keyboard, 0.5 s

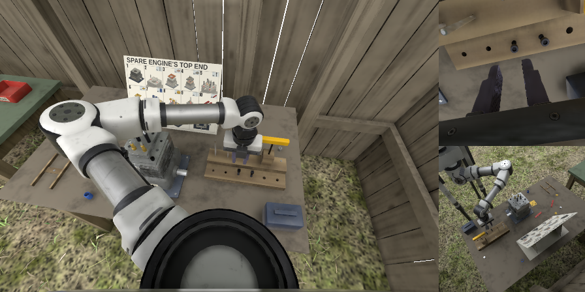R 70 561 348, 0 100 0, 99 0 -16, 26. Base. Head 0 54. Camera 693, 0 81 59, 100 0 0

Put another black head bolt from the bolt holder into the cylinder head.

> d1 f22
